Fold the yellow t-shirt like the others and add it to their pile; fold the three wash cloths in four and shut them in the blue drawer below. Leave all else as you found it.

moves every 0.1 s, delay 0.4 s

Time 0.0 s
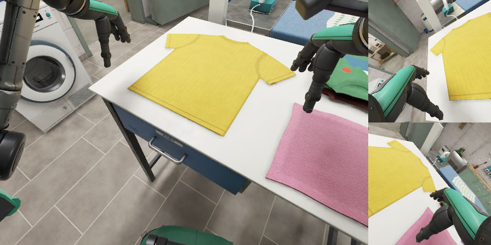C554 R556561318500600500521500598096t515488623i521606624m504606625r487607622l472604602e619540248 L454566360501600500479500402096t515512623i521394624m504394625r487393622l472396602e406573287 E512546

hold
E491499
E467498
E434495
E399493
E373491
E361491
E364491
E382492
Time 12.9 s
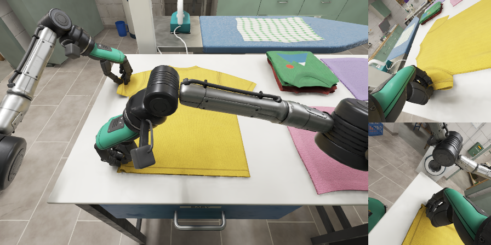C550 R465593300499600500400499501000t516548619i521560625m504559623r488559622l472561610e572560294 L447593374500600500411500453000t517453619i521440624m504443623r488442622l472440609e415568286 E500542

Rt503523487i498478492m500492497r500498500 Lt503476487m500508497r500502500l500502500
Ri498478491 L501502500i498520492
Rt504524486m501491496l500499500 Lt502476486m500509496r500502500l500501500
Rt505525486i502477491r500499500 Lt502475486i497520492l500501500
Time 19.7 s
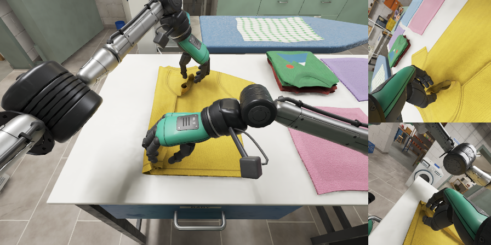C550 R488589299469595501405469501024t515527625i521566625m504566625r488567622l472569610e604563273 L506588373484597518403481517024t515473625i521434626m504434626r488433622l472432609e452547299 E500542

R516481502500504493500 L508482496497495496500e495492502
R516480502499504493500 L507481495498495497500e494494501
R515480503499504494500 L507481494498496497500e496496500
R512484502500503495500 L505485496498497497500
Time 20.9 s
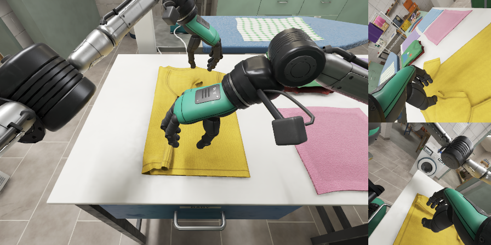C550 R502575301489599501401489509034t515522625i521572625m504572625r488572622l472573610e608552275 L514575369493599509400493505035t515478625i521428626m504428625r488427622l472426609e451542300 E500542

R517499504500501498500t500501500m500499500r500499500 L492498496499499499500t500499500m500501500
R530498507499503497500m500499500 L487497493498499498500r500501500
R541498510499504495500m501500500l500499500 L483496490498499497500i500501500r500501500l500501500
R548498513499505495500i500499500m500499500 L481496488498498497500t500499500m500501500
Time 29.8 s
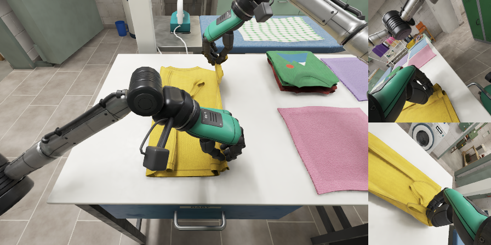C550 R523572371516598512402514514000t514546621i517559625m503555623r488553622l472555609e582541295 L521586297521598499402521501000t515455621i516441625m504444624r488448622l472446609e414578278 E500542

R473510500503492497500 L494502500500500495500
R475510499502493497500 L494502500500500495500
R478510499501494498500t505526485 L495502499500500495500e489500490
R480512499501495498500 L495503499500500496500
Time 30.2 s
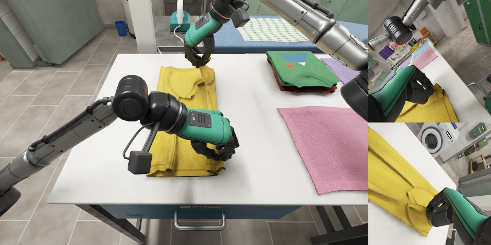C550 R511574371519597518402519501000t514546620i517559625m503555623r488553622l472555609e574540298 L518587297529596499404529501000t515455621i516441625m504444624r488448622l472446609e410580273 E500542

R483514500501496498500 L495503500500500496500
R484516500500497498500 L495504500500500496500
R486516500500497498500 L496504500500500496500
R489513500 L497503500500500497500
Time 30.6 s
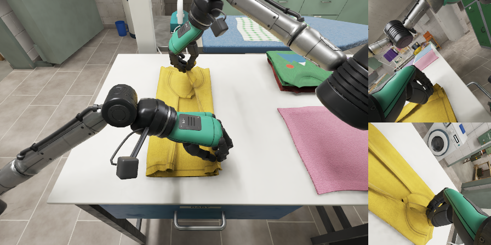C550 R501579371520595522403523493000t514546620i517559625m503555623r488553622l472555609e565541300 L516587297536593500407536501000t515455621i516441625m504444624r488448622l472446609e405581268 E500542

R493509500501499500500 L498502500500500498500
R497504500501499500500
hold
L500500499
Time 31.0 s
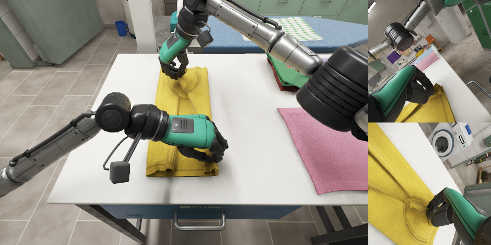C550 R495585371522595523404526488000t514546620i517559625m503555623r488553622l472555609e558542301 L515589297541591500409541501000t515455621i516441625m504444624r488448622l472446609e402582264 E500542

hold
Rt505525486m501493497 Lt505473485
R499500500t504517492i503483494m501495498r500501500l500501501 L499500500500500501500t504481491i503519493m501506498r500498500l500498500
R498500500499500501500t501499501i503494499m501502501r500506500l500506501 L499500500500500502500t501499500i503508497m501500500r500493500l500494500
R497500500t500488503i502501500m501505501r500508500l500507500 L497499500500500503500t500511503i503499500m500495501r500492499l499491500
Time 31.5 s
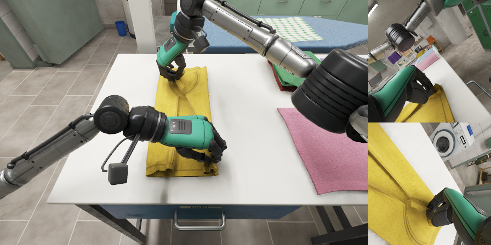C550 R494587371522594524404526488000t514546620i517559625m503555623r488553622l472555609e556543301 L514589297542591500409542501000t515455621i516441625m504444624r488448622l472446609e401582263 E500542

R497499499500500502500t499486504i502502500m500506502l500506500 L496498500500500504500t500512503i503499500m500496501r500493500l500494500
R496499499500500502500t499483503i502507500m500508501r500507500l500507500e501497500 L495498500500500505500t499516502i503492500m500492500r500492500l500493500
R496499500500500502500t500493501i501504500m500503500r500503500l500504500 L495499500500500506500t500506501i502497500m500498500r500497500l501497500
R495498500499501502500t500495500i500506500m500505500r500506500l500506500 L495500500500500506500t500506500i501494500m500494500r500494500l500493500
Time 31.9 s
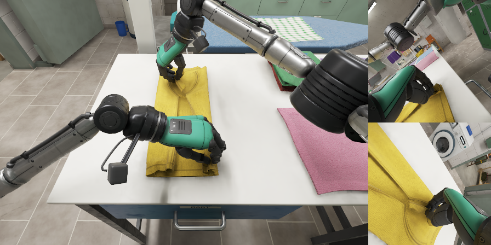C550 R493587371522595524404525487000t516544621i519559625m504556624r488557622l472558610e556543301 L514590297540591500409540501000t516457622i518442625m504443625r488444622l472443609e401582263 E500542

R494498500499501503500t500500499i500502500m500502500r500502500l500502500 L494500500500500507500t500501500i500497500m500498500r500497500l500496500
R494498501499501503500t500496500i500505500m500505500r500505500l501505500 L493500499500500508500t500504500i500494500m500495500r500494500l500494500
R494498501498502503500t500498500i500502500m500502500r500502500l501503500 L492499500500500509500t500502500i500498500m500498500r500498500l500498500
R494497500497503503500t500494500i500505500m500505500r500505500l500506500 L491499500500500509500t500505500i500495500m500495500r500495500l500495500
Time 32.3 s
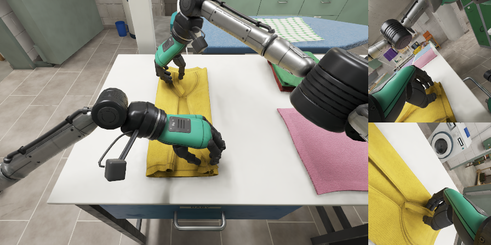C550 R491587371519595524403523487020t515529625i521564625m504563625r488564622l472566609e555543301 L511589297534594500406534501019t515471625i521437625m504437625r488437621l473435609e401580265 E500542

R495496500497503503500 L490499500500500508500
R496493500498503504500 L489498500500500507500
R496490499498504504500 L488496500500499506500
R497486499497506504500 L487494501500499506500
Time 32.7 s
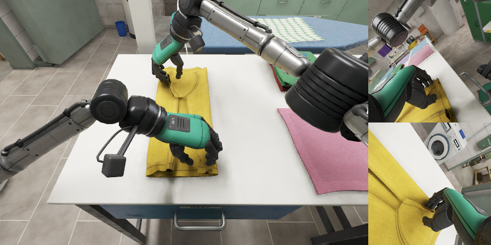C550 R489586371516597520402518489027t515526624i521568625m504568625r488568622l473571609e553543301 L508590297523597500403523501027t515474624i521432625m504432625r488431622l472429610e401577268 E500542

R498484499496507504500 L486492501500499505500
R498484499496508504500 L485491502500498504500
R500486498497509504500 L484491503500497504500
R504488498497510503500 L482490506500496503500
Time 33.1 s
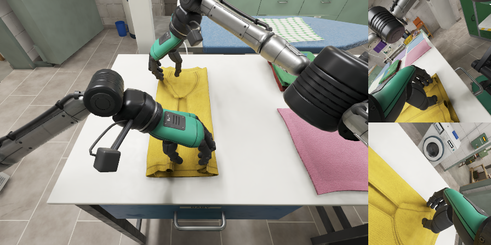C550 R487583371511598515401512495034t515522624i521571625m504571625r488572622l472574609e553542301 L502588298512599500401512500034t515477624i521428625m504429625r488428622l472426610e400573270 E500542

R510490498498512503500 L480488509500494503500
R516490498498514502500 L476487514500490502500
R523491497497517502500 L474486518499487502500
R529491497497518503500 L472485523499484502500
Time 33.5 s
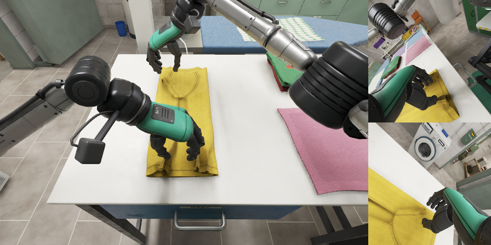C550 R487577370507599509400507507034t515522624i521571625m504571625r488572622l472574609e556541301 L495585299507600500400507496034t515477624i521428625m504429625r488428622l472426610e396570270 E500542

R533492497498519503500e540501492 L472484526500483502500
R536492497498520502500 L472483528500482502500
R537492497498520502500 L472483528499482502500
R536493497498519502500 L473484528499482502500
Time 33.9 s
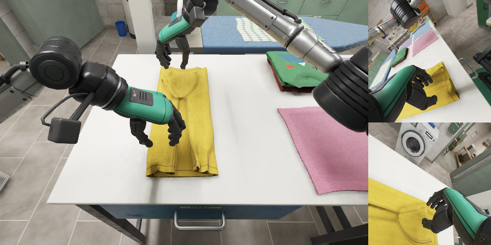C550 R494573369506600505404504527034t515522624i521571625m504571625r488572622l472574609e564542300 L486580305504600500402504482034t515478624i521428625m504429625r488428622l472426610e392566267 E500542

R534494497499518502500 L475486526500483501500
R530495498499515502500 L479488523500485501500
R526496498499512501500 L482490519500487501500
R518497498499509501500 L488493514500491501500
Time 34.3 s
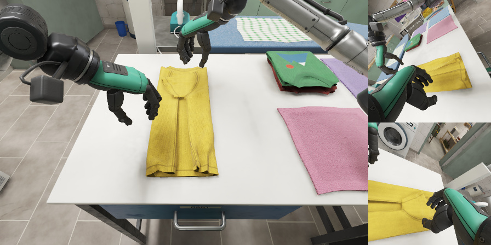C550 R508570368503600502415501552034t515522624i521571625m504571625r488572622l472574609e580542296 L474573317502600500410501457034t515478624i521428625m504429625r488428622l472426610e387561265 E500542

R512498499500506500500 L492495509500494501500
R505499500500503500500 L497498504
L499500501500499500500
R500500500
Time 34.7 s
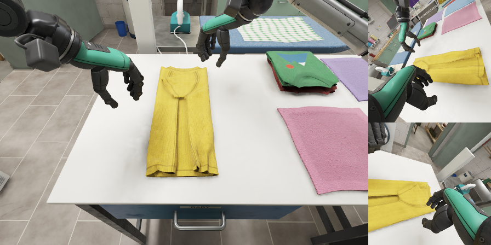C550 R520568367500600500427500569034t515522624i521571625m504571625r488572622l472574609e591543291 L466569326500600500420500439034t515478624i521428625m504429625r488428622l472426610e386557265 E500542

hold
Ri500501500m500501500r500501500 L501499500t500501500m500499500
R500500501 L502500505
R499501504 L503501511500499500500
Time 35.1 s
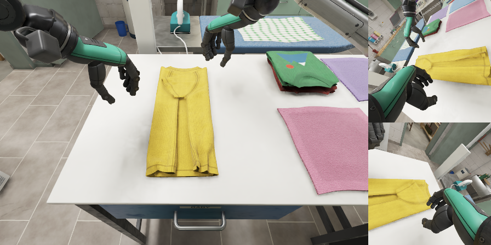C550 R522568367500600500430500572034t515522624i521571625m504571625r488572622l472574609e593543290 L464568328500600499423500436034t515478624i521428625m504429625r488428622l472426610e386557266 E500542

R499503508499501501500 L505502520499498499500
R498504511499502501500t500499500l500501500 L507503528499497499500t500501500i500499500r500499500l500499500
R497505513499503501500 L509504535499496499500
R497506515499503501500i500501500m500501500r500501500 L510505540499495499500m500499500r500499500
R497507516499503502500 L511505543499495499500
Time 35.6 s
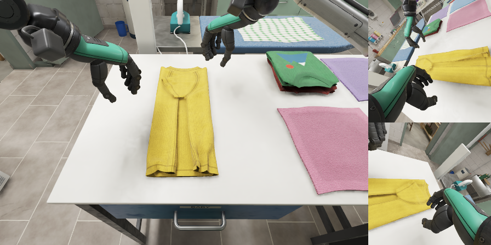C550 R522568368500600500430500572036t515522624i521572625m504572625r487573622l472574609e592543291 L465568331500600499423500436035t515478624i521428625m504428625r488428622l472426610e389557269 E500542

R497507517499503502500 L512506545499495498500
R497507517499503502500e487497507 L512506544500495498500
R496507517499503501500t501499500m500501500r500501500l500501500 L512507542500496498500t500501500i500499500m500499500r500499500l500499500
R497507515499503501500 L511506538500496499500
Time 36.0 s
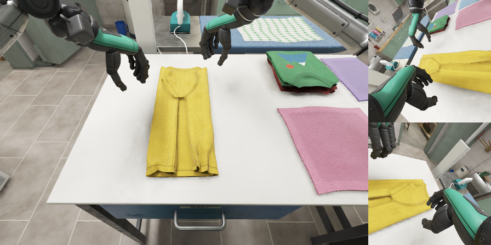C550 R521570373498600498433500574036t514521624i521573625m504572625r487573622l472575609e588543292 L468570343502600497427499432037t515479624i521428625m504428625r488427622l472425610e395559276 E500542

R496507513499503501500 L510507534500496499500
R497508512500503501500 L508507530500496499500
R496509511500502501500 L508508528500496498500
R495510511500502501500 L508510527500496498500
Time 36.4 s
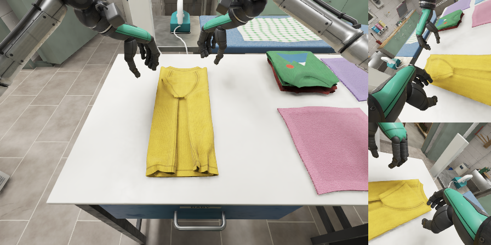C550 R519574380496600496436501577038t515521624i521573625m504574625r487574622l472576609e581543296 L474573363504600495431499427038t514479624i521427625m504426625r488426622l472425610e410557288 E500542

R495510511499502502500 L509512526500497499500
R495511511499502502500 L509513526500497499500
R495511511499502501500 L508513525500497499500
R495511510500502501500 L507512523500497499500
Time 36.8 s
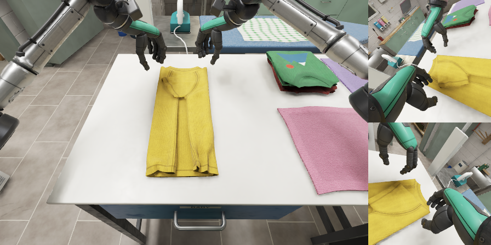C550 R518577385494600495439500579038t515520624i521573625m504574625r487574622l472576609e577543297 L477575374506600494435499424039t514480624i521427625m504426625r488426622l472424610e417556292 E500542

R495509510500502501500 L507512521500497499500
R496509508500502501500 L507510518500497499500
R496507506 L506509514500498499500
R498505504500501500500 L503506510
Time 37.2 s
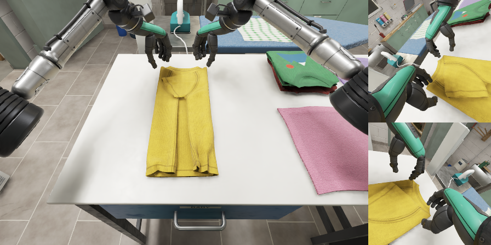C550 R516582389492599493441501581038t515520624i521573625m504574625r487574622l472576609e570544299 L481581385508599493438499421039t514480624i521427625m504426625r488426622l472424610e427553296 E500542

R498503503 L502504506500499500500
hold
hold
hold
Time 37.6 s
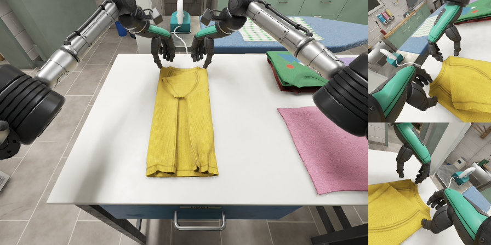C550 R514586393490599493443500582038t515520624i521573625m504574625r487574622l472576609e565544300 L484585392509599492441499419039t514480624i521427625m504426625r488426622l472424610e437549299 E500542

hold
R501502500 L500502500
R501504500 L501504500
R500507499 L502507500
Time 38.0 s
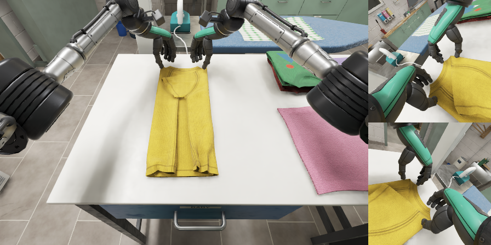C550 R513587394490599493443500582038t515520624i521573625m504574625r487574622l472576609e563544300 L484586394510599492442499419039t514480624i521427625m504426625r488426622l472424610e440547299 E500542

R499509499 L502509499
R500511499 L502511499
R500511499 L501511499
R500508500 L501509500
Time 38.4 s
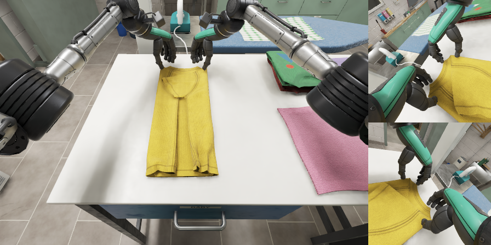C550 R514588394490599493443500582038t515520624i521573625m504574625r487574622l472576609e563544300 L485588394509599492442499419039t514480624i521427625m504426625r488426622l472424610e440547299 E500542

R500505500 L501506500
R500503500
R500503500t499500500 Lt501500500
hold
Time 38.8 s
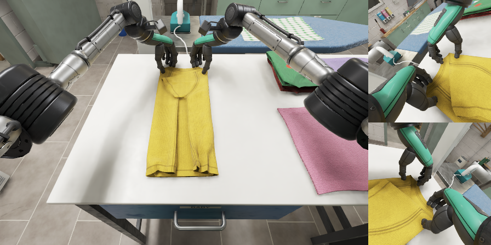C550 R514592394490599493443500582038t515520624i521573625m504574625r487574622l472576609e563546300 L485592394509599492442499419039t514480624i521427625m504426625r488426622l472424610e441549299 E500542

Rt499502500i500498500m500498500r500497500l500498500 Lt501498500i500502500m500503500r500502500l500502500
Rt500506500i500497500m500499500r500494500l500495500 Lt501494499m500501500r500506500l500505500
Rt501517497i500492499m500496499 L500503500t502484497i499507499m500504499
Rt502526493i500487497m500493499r500496500l501496500 Lt502476493i499511497m500506498l500504500
R501503500t502526491i500486496m500491498r500496500l501496500 Lt502476493i499513497m500507498r500502500l500503500
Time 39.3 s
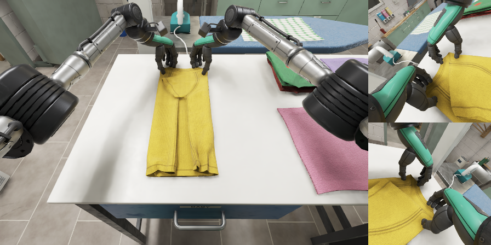C550 R513593394490599493443500582038t515520624i521573625m504574625r487574622l472576609e562547300 L485593394509599493442499419039t514480624i521427625m504426625r488426622l472424610e442549299 E500542

R501502499t501515495i500491498m500493499r500495500l500495500 L499502499t502482494i500510498m500507499r500503500l500504500
R501501498t500503500m500495500r500495500l500494500 Lt501489496i500508498m500506499r500504500l500504500
R501500497t500500501i499497500r500496500 L498500498t500494499i500506499m500505500r500505500l500505500
R502501497t500501500i499495499m500497500r500496500l500496500 L498500498i500507499m500504500r500505500l501504500
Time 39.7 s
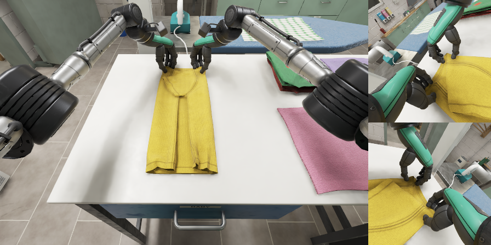C550 R513593394490599493443500582017t516535622i521565624m504570624r487568622l472571609e562547300 L485593394509599492442499419019t516466621i521434624m504431624r488432622l472429610e442549299 E500542

R502501497t500502500m500497500r500496500l500497500 L498500497m500504500r500504500l501504500
R502501497t500504499i500494499m500496500l500497500 L498501497t501492497i500510497m500506499r500504500l500504500
R502501497t501511496i500490497m500495499 L498501497r500503500
R503501497t502515493i500487495m500494498r500498500l500498500 L497501497t501488494i499512496m500506498r500503500l500502500
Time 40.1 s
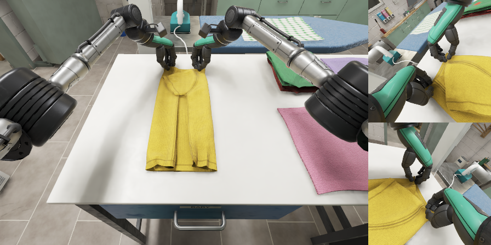C550 R514593393490599493443500582001t517545619i521559623m504563624r487562622l472564609e564548299 L485593394510599493442500419000t517453619i521440624m504437623r488437622l472435610e440551299 E500542

R503501497t502521489i499483493m500492497r500498500l500498500 L497501497t502480489i499517493m500508497l500502500
R503501497t502522488i499482493m500492497r500498500l500498500 L497501497t502479488m501509497
Rm501493498r500498500l500498500 Lt502479488i499518493r500501500
Rt503522487i499480492m501493498r500498500l500498500 Lt502478488r500502500l500501500
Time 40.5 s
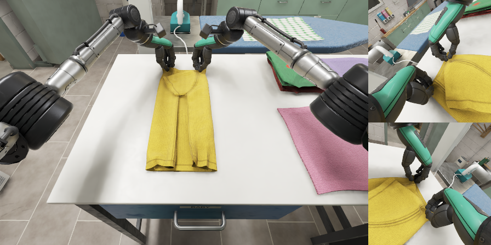C550 R514593392490599493443500582000t517545620i521559624m504560624r487559622l472561609e566548299 L485593393510599493442500419000t517454619i521440624m504439624r488441622l472439610e438552298 E500542

Rt503522488i498480492r500497500l500498500 Li497519493m500509497l500502500
Ri497480492m500493497l500498500 Lr500502500
Rt503521488i497481492m500492497r500498499l500498500 Lt502477487i498520492l500502500
Ri497480492m500491497r500498499l500498500 Li500521491m500509496r500502500
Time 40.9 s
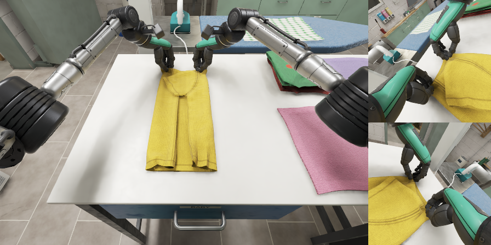C550 R515593391490599493443500582000t517549619i522559625m504556623r487556622l472558610e568549298 L484593391510599493442500419000t518453619i523440624m505441624r488443622l472441610e436553298 E500542

Rt503521487i497480491 Lt503476486
Rt504522487i497480491r500498500l501498500
Rm501491496 Li504521492
hold
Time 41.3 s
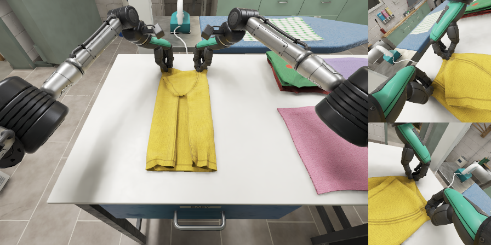C550 R515593391490599493443500582000t516550619i523557625m504556624r487554622l472556610e568549299 L484593391510599493442500419000t516453620i519440625m504442624r488445622l472443610e436553298 E500542

Lm501510496l500501500
Li501522491
Lr500501500
Lt504475486
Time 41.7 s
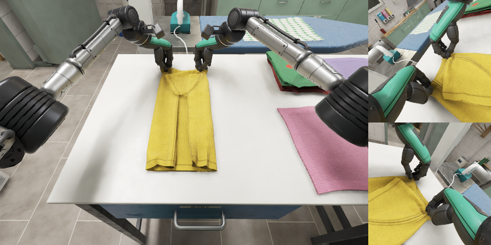C550 R515593391490599493443500582000t514552618i518555625m503556624r487552622l473554610e568549299 L484593391510599493442500419000t515452620i516440625m504442624r488447622l472444610e436553298 E500542

hold
L499501500
R500499500 L499499500
R500496499500500501500 L500496499501500499500l501501500
R500491497501500501500 L500490498m501510496e490499499
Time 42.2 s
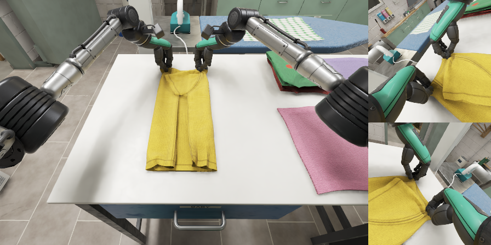C550 R515593391490599493443500582000t515552618i519556625m504556624r487551622l473553610e568549299 L484593391510599493442500419000t516452620i516440625m504444624r488447622l472445610e436553298 E500542

R500486496502500501500 L500486496502500499500
R500483494502500501500m501491496e513494498 L500482494502500499500
R499482493502500502500 L500482493502500499500t504475485
R500483492 L500483492501500499500
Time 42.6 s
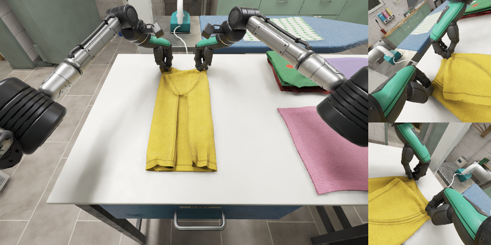C550 R515591390489599493443499582000t515552618i519556625m504555624r487551621l473553610e570549298 L484591391510599493442501419000t516452620i516440625m504443625r488448622l473446610e434554297 E500542

R500485490501500501500i501479491 L499485490501500498500
R500484487502500501500 L499485487502500498500
R500484484502500502500 L499484484502500499500
R500485481502500502500t505521488m501490496r500499500l500499500 L500484481502500499500
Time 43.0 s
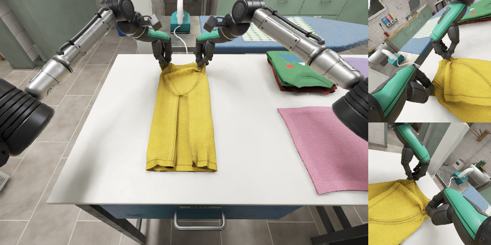C550 R515585388488599496443496582000t515552618i519556625m504555624r487551621l473553610e574547297 L484585389511599496442503419000t516452620i516440625m504444625r488448622l473446610e430554297 E500542

R500485480 L500485480502500498500
R500487479501500501500 L499488480
R500490479502500502500t505522487i498479490m501490495r500499500l500499500 L499489480501500498500
R500493477 L500492477502500498500
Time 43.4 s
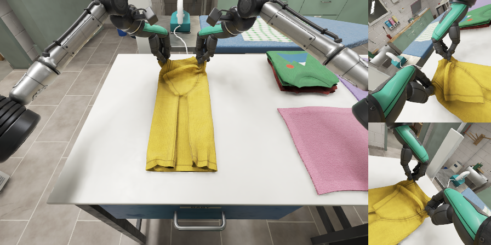C550 R515579383486599499444493582000t515552618i521555625m504555625r487551621l473553610e581547295 L483579383513599499442507419000t516452620i516440625m504444625r488448622l473446610e424556294 E500542

R500494475501500501500m501490495r500499500 L500494475
R500495472502500501500 L500495472502501499500
R500495470502500502500e521499486 L499495470502501499500
R500496468502499502500 L499496468502500499500
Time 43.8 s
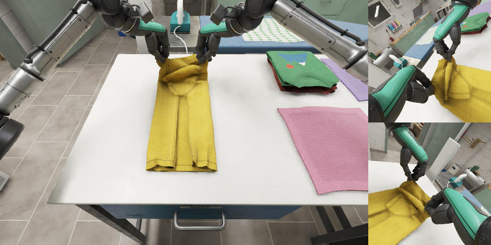C550 R515574374484599502444489582000t515554618i523555625m504552624r487550621l473552610e589547291 L483574375516599501442510419000t516452620i516440625m504444625r488448622l473446610e417558291 E500542

R500496468r500502500l500501500 L500496469501500498500
R499498471501500501500 L500497471
R499497476501500501500t504517489i496482491 L500497475501500499500
R500498482t502510494i497486495m501495498 L499498481e488499491
